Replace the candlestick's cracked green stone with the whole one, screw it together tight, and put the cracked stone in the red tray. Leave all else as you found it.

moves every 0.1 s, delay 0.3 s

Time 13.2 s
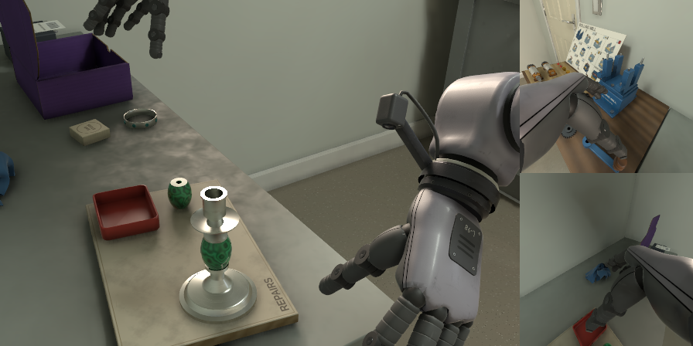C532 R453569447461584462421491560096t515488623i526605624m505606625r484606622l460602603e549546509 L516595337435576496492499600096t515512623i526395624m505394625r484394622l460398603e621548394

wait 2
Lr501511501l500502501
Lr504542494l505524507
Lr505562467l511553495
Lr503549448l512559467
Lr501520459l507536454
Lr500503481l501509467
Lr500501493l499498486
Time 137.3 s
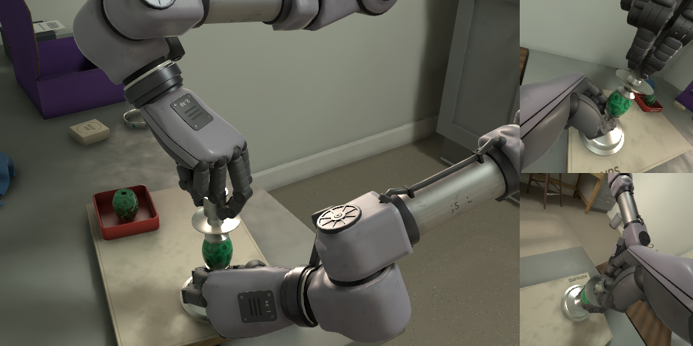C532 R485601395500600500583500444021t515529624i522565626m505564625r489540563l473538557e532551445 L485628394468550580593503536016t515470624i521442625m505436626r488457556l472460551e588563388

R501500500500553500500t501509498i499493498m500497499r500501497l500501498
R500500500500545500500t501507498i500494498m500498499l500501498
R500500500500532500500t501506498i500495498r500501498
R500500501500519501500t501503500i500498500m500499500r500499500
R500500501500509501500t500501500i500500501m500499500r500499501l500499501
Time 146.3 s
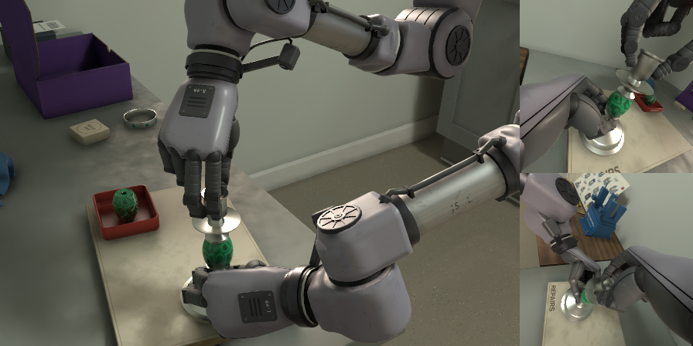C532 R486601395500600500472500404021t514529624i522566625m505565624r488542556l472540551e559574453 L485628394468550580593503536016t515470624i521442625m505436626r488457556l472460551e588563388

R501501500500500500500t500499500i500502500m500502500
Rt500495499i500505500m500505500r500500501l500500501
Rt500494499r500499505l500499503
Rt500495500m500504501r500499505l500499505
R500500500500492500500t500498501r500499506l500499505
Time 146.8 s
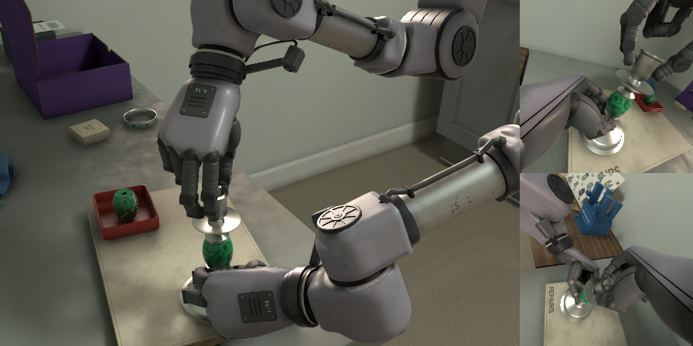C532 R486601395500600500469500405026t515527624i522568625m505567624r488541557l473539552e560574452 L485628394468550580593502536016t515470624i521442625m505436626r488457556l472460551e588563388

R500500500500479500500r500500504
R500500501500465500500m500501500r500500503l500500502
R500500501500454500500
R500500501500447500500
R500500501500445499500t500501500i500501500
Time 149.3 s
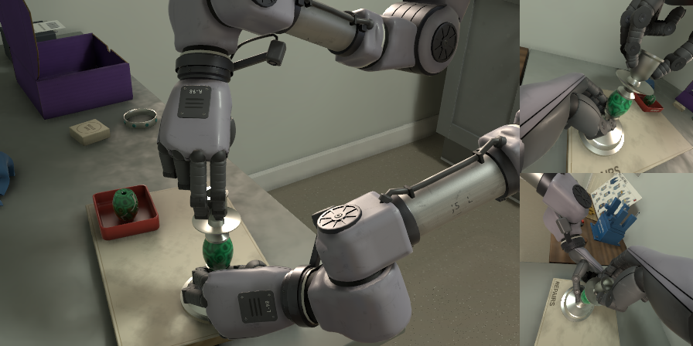C532 R486601395501600500485500401021t515529624i522566625m505564625r488541558l473538553e555573454 L485628394468550580593502536016t515470624i521442625m505436626r488457556l472460551e588563388

R500501500501475500500l500500501
R500501500501461500500t500500499i500501501m500501500
R500500500500451500500t500498500i500503500m500503500
R500500500499447500500t500494500i501506500m500506500r500499502l500500501
R500500501500445499500t500498500i500498500m500499500r500499508l500500506
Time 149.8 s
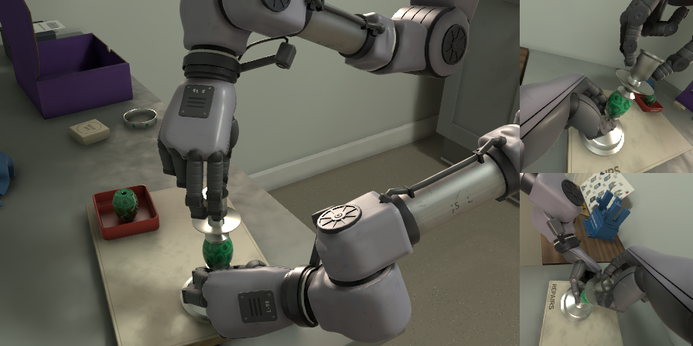C532 R486601395500600500480500402025t515527624i522567625m505566625r488541558l473538553e555573454 L485628394468550580593502536016t515470624i521442625m505436626r488457556l472460551e588563388

R500500501500450499500t501502500i500498500m500499500l500500505
R500499500500453499500t501510499i500495499m500495499r500500504l500500502
R501499500500460500500t500502500i500498500m500499500r500500501l500500501
R501499500500473500500t500500501
R501500501500483500500t500506498i500497499m500498499r500500499l500501500
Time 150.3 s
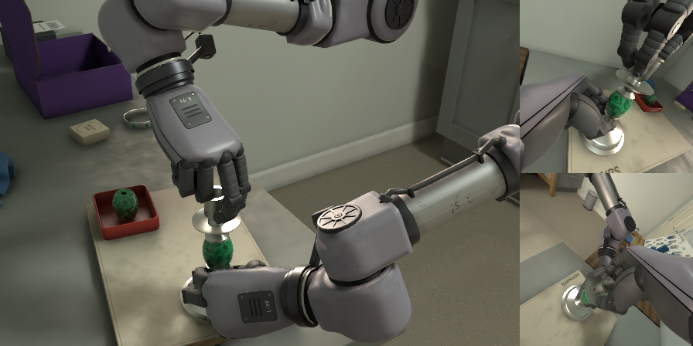C532 R485601395500600500572500430029t515524624i522569625m505567625r489540565l473537559e535556448 L485628394468550580593502536016t515471624i521442625m505436626r488457556l472460551e588563388

R501500500500491500500t501515496i499493498m500494498r500500497l500500497
R501500500501502500500t501513496
R501500500501514500500t501513497m500494498r500500497l500500498
R501500500500527500500i500494499m500494498r500500497l500500498
R501500500500539500500i499494499l500500498
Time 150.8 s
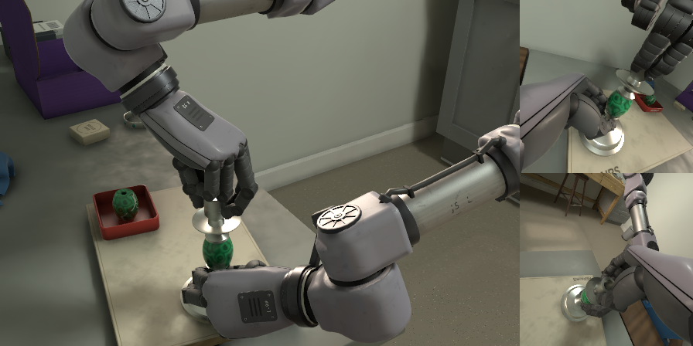C532 R486601395500600499595500470023t515528624i522567625m505566625r489540565l473538559e527538440 L485628394468550580593502536016t515471624i521442625m505436626r488457556l472460551e588563388

R501500500500546500500t502514496i499493498m500493498r500500497l500500498
R500500500499550500500t502516496i499492498m500492498l500501498
R500500500499553500500t502517495r500501497l500501498
R501500500500555500500l500501498
R500500500500550500500t501515496m500493497l500501498
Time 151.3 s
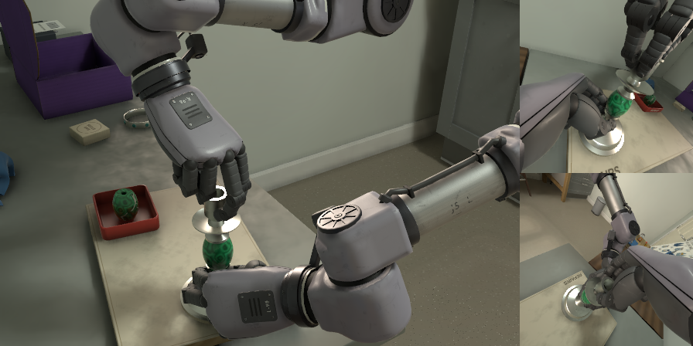C532 R486601395500600501566501425021t515529624i522565625m505565625r489540560l473538555e536558449 L485628394468550580593502536016t515470624i521442625m505436626r488457556l472460551e588563388

R500500500500538501500t502512497i500494499m500494498r500501499
R500500500500525501500t501508498i500496499m500496499
R500500500500514501500t500502500i500499500m500499500l500500501
R500500500500506500500t500500499i500501500m500501500r500499501
Rt500500499
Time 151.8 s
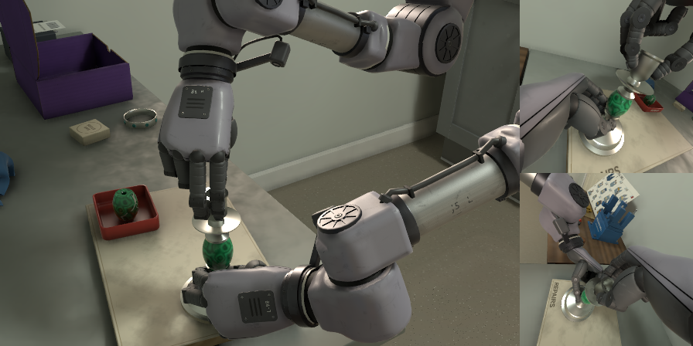C532 R486601395501600500482500402021t515529624i522565625m505564625r488541557l472539551e556573454 L485628394468550580593502536016t515470624i521442625m505436626r488457556l472460551e588563388

Ri500501500m500501500
Rt500499500i500501500m500501500
Rt500497501i500504500m500504500
Rt500493501i501506500m500506500r500500503l500499503
Rt500495500i500504500r500499505l500499504
Ri500502500m500503500r500499506l500499505
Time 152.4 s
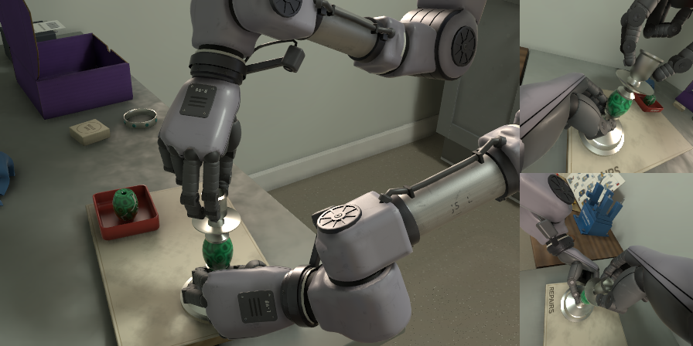C532 R486601395500600499469500405026t515526624i522568626m505567625r488541557l472539552e560574453 L485628394468550580593502536016t515470624i521442625m505436626r488457556l472460551e588563388

R500501500500499500500r500500505l500499504
R500501500500489500500
R500500501501475500500r500500502
R500500501501462500500l500500501
R500500500500451500500r500500501
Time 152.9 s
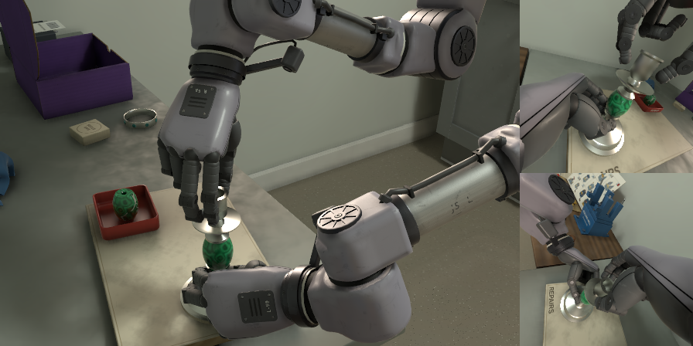C532 R486601395500600499470500405037t514521624i523572626m505572625r489540564l473538558e560574452 L485628394468550580593502536016t515470624i521442625m505436626r488457556l472460551e588563388

R500500501499447499500
R500499501499447499500t500501500i500498500m500498500
R500499501500450499500t500504500i499494500m500495500
R501499500500453500500m500495500
R501499500500460500500t500504500i499494500m500495500
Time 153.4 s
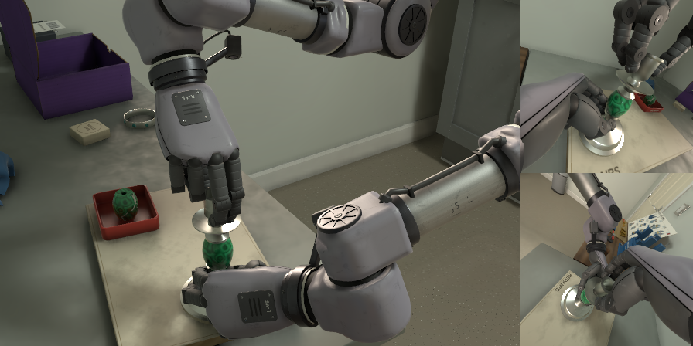C532 R486601395500600500550500414037t515521624i523572626m505573625r489540566l473538560e542565453 L485628394468550580593502536016t515470624i521442625m505436626r488457556l472460551e588563388

R501500500500472500500t500504501m500496500
R501500501501483500500i500498500
R501500501501491500500t501500500i500497499m500499500
R500500500500502500500t500503499i500498499
R500500500500514500500t500504499
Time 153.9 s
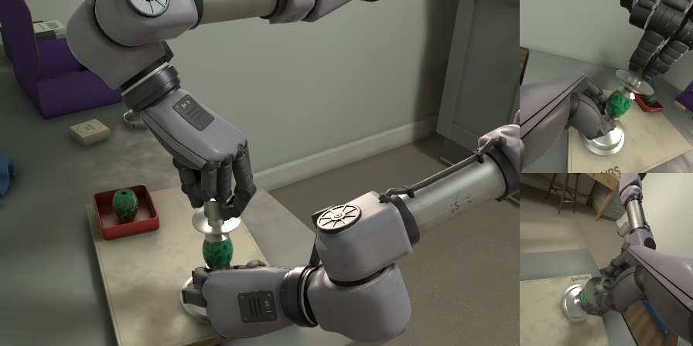C532 R486601395500600500594500466025t515526625i522566626m505565625r489540566l473538560e528543441 L485628394468550580593502536016t515470624i521442625m505436626r488457556l472460551e588563388

R500501501500527500500m500499499
R501501501500539500500t501504499i500497499m500497499
R501501501500547500500t501508498i500494498m500495498r500500498l500500498
R501501500500552500500t502512497i499492498m500493498r500500497
R500501500499554500500t502513497r500500497l500500497
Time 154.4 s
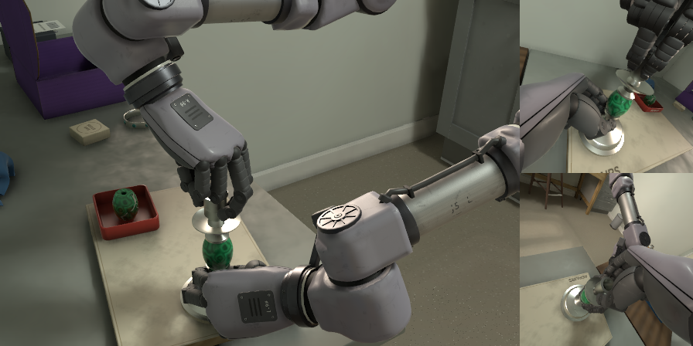C532 R486601395500600500584500446023t514528624i522566626m505565625r489540566l473538560e530547444 L485628394468550580593502536016t515470624i521442625m505436626r488457556l472460551e588563388

R501500500499554500500r500500497
R501500501499551500500t502512497m500495498r500500497l500500498
R500500500500540500500t502510498i500494499m500496499r500500497l500500498
R500500500500527500500t501506498i500496499m500497499r500500499
R500500500500514500500t500501500i500499500m500499500r500500501l500500501
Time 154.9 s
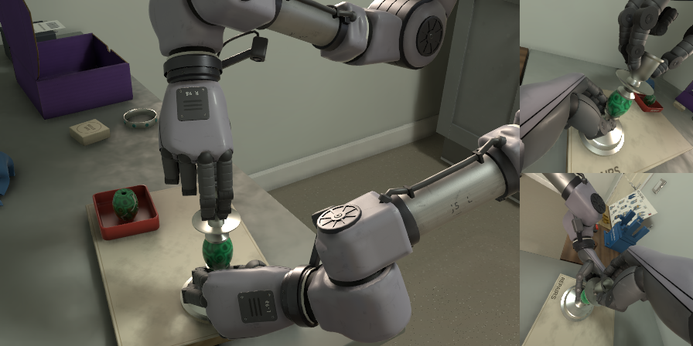C532 R486601395500600500504500400021t515529624i522565625m505564625r489540562l473538556e549570454 L485628394468550580593502536016t515470624i521442625m505436626r488457556l472460551e588563388

R500501500500502501500t499500500i500501500m500501500r500500502
R500501500501486501500t500499500
R501501500501471500500i500501500m500501500
R500500500500457500500i500501500m500502500
R500500501500449499500t500497500i500504500m500504500
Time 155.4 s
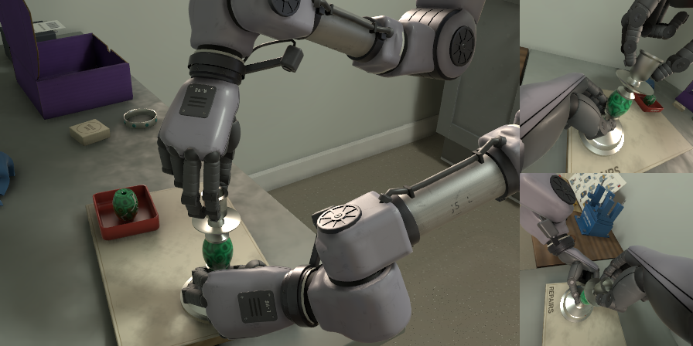C532 R486601395500600499473499404024t515527625i522566626m505564626r489540561l473538556e560574453 L485628394468550580593502536016t515470624i521442625m505436626r488457556l472460551e588563388

R500500501500445499500t500494500i501506500m500508500r500500502l500500501
R501500500500446499500t500503500i500496500m500498500r500500504l500500503
R501499500500449499500t501509499i499494499m500494499r500500503
R500499500500454499500t500502500i500498500m500499500r500500502l500500502
R501499500500464500500t499500500i500500499m500499500
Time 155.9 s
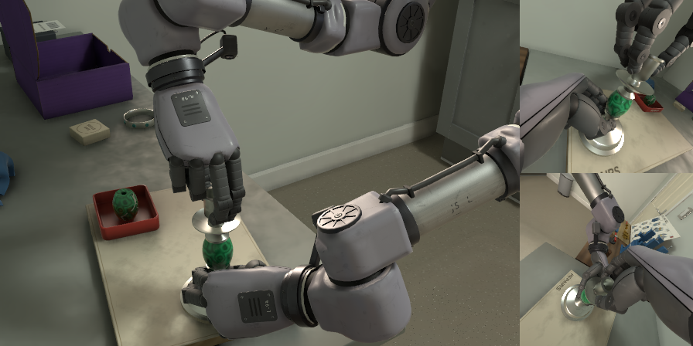C532 R486601395499600500555501416034t515522625i523571626m505571626r489540563l473538557e541564452 L485628394468550580593502536016t515470624i521442625m505436626r488457556l472460551e588563388

R501499500500476500500t500506499i500496499m500497499
R501500501500486500500t501515496i499491498m500492497r500500497l500500498
R501499501500493500500t502522493i499488497m500490496
R501500500500505500500t502520494r500500497l500500497
R500500500500518500500t502518494i499490497m500492497r500500497
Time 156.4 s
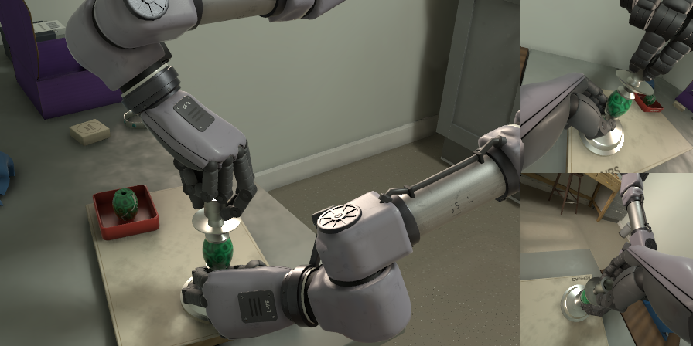C532 R486601395500600500594500466024t515527624i522567625m505565625r489540566l473538559e528541441 L485628394468550580593502536016t515470624i521442625m505436626r488457556l472460551e588563388

R500500500500532500500t502516495i499491498m500493498l500500498
R501500500500541500500t502514496i499492498m500494498r500500497l500500498
R501500501500547500500t501513496m500495498r500501497l500500498
R501500501500552500500t501511497i499493498l500501498
R500500500500554500500t501510498i500494499m500496499r500501498l500501498
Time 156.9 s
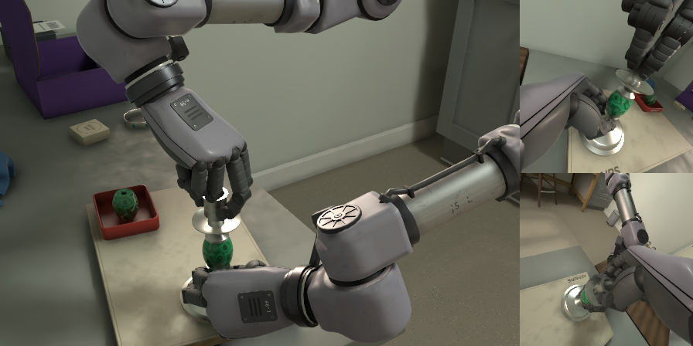C532 R486601395500600500581500441021t515529624i522566625m505564625r489540561l473538556e531549445 L485628394468550580593502536016t515470624i521442625m505436626r488457556l472460551e588563388

R500500500499554500500t502509498r500501498l500501498
R500500500499547500500t502509498i500495499m500497499l500501498
R501500500500535500500t501508498r500501499
R500500500500522500500t500504499i500498499m500499499
R500500500500511501500t499500500i500499500m500499500r500499501l500499501
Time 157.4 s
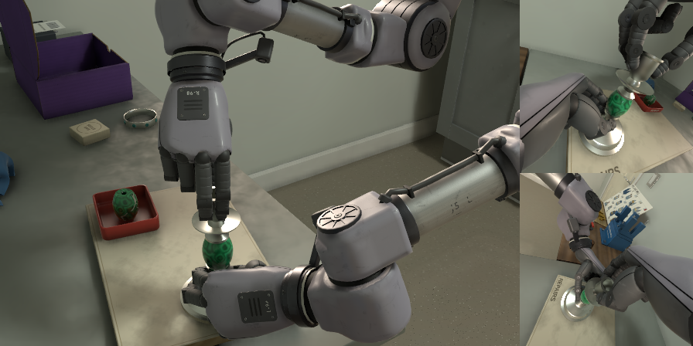C532 R486601395500600500507500400022t515528624i522566626m505564625r488542557l473539553e550571454 L485628394468550580593502536016t515470624i521442625m505436626r488457556l472460551e588563388

R500500500501504501500t501500500i500501500m500501500r500499501
Rt500499500i500501500
R501500500500500500500i500501500m500501500
Rt500499500i500501500m500502500
Rt500496500i500505500m500505500
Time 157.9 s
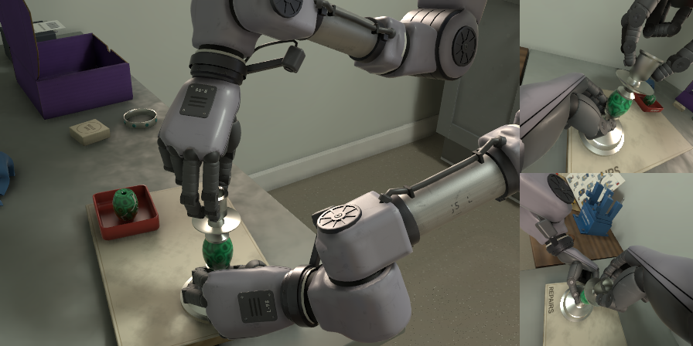C532 R486601395500600500469500405024t515527625i522567626m505565625r488541557l473538552e560574452 L485628394468550580593502536016t515470624i521442625m505436626r488457556l472460551e588563388

Rt500494500i501506500m500507500r500499504l500500503
Rr500499505l500499505
Rt501498500r500499506l500499505
R500501501500496500500r500500505l500500504
R500501501500484500500
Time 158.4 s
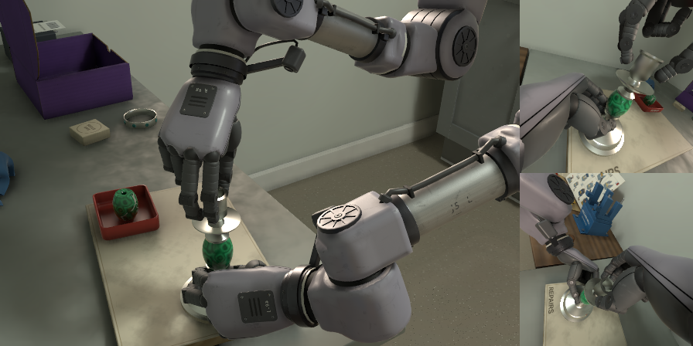C532 R486601395500600500469500405035t514522625i523572626m505571625r488541559l473538554e560574452 L485628394468550580593502536016t515470624i521442625m505436626r488457556l472460551e588563388

R500500501500471500500r500500502
R500500500500458500500i500499500
R501500500501449499500
R500500500500446499500
R500499501500447499500t500503500i500497500m500498500
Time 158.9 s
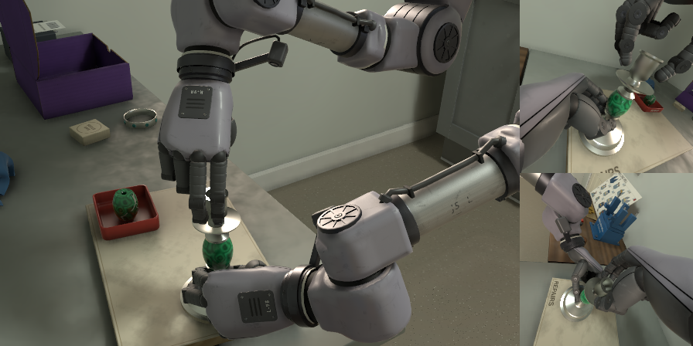C532 R486601395499600500499500400038t515521625i523573626m505573625r489540566l473538559e554572454 L485628394468550580593502536016t515470624i521442625m505436626r488457556l472460551e588563388

R500499501500450499500t500506500i499494500m500495500
R500499500500453499500i499494500m500495500
R501500500500464500500t500505500i500495500m500495500
R501499500500476500500t500501500m500499500
R501500501500486500500t500507498i500495498m500498499r500500499
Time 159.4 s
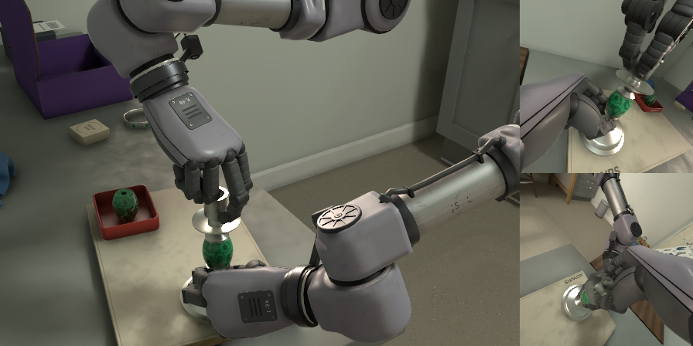C532 R485601395500600500581500442029t515525625i522568626m505570625r489540566l473538559e534555447 L485628394468550580593502536016t515470624i521442625m505436626r488457556l472460551e588563388

R501500500500493500500t501513496i499493498m500496498r500500497l500500497
R501501500500506500500t501510497
R500500500500519500500t501510497r500500497
R501500501500531500500t501512497i499492498m500496499r500500497l500500498 Lt504474490
R501500500500541500500l500500498
